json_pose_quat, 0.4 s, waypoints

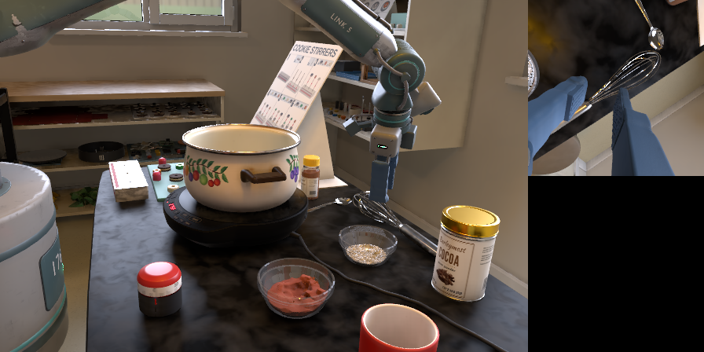R 779 27 98, 18 26 -95, 66 69 31, 38. Base. Camera 284 -710 397, 29 90 -32, 95 -30 2
{"arm": {"position": [0.779, 0.027, 0.098], "rotation": [0.035, 0.365, 0.917, 0.154], "gripper": 0.038}, "base": [0.000, 0.000, 0.000]}

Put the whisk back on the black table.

{"arm": {"position": [0.796, -0.013, 0.089], "rotation": [0.038, 0.502, 0.855, 0.123]}, "base": [0.000, 0.000, 0.001]}
